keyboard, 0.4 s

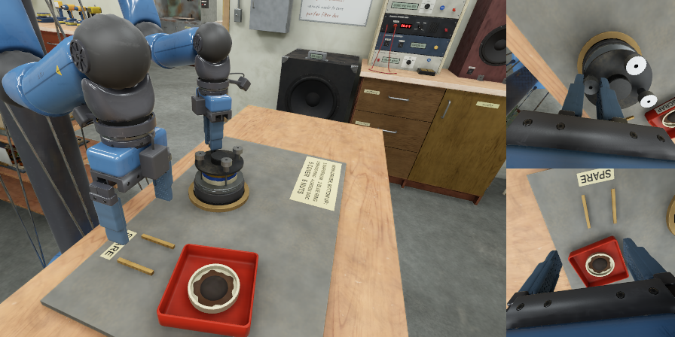R -147 282 320, 0 100 0, 34 0 94, 94. L -77 302 609, 0 100 0, 50 0 -86, 23. Base. Camera 1287, 4 52 85, 100 -7 0

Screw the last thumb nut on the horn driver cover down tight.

L> e32 x22
